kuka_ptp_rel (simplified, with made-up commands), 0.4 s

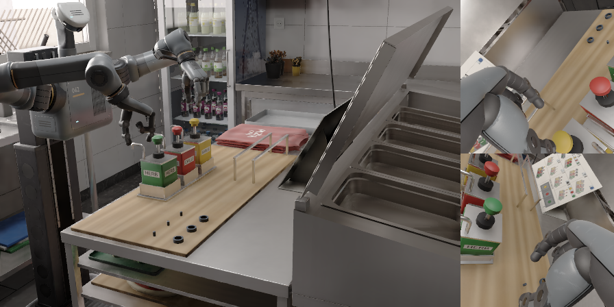R joints 84 98 -69 110 123 -63 -24, 546 -288 241, -1 -3 -100, 59 81 -3, 28, tips 16 16 124, 26 77 125, 6 44 75, -13 40 67. L joints 85 76 -59 130 83 -74 55, 516 87 274, -3 0 -100, -92 38 3, 28, tips 17 -16 124, 26 -77 125, 6 -44 75, -13 -41 66. Torso joints 635. Base. Camera 1389 -1451 649, -41 86 -31, 90 43 -2

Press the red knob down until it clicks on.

R: PTP_REL {A1 0.08, A2 -0.16, A3 0.03, A4 -0.13, A5 -0.06, A6 -0.12, A7 0.10}
R: GRIP(27.7)
L: PTP_REL {A1 -5.91, A2 9.00, A3 4.19, A4 -10.36, A5 18.75, A6 6.33, A7 -37.40}
L: GRIP(28.8)
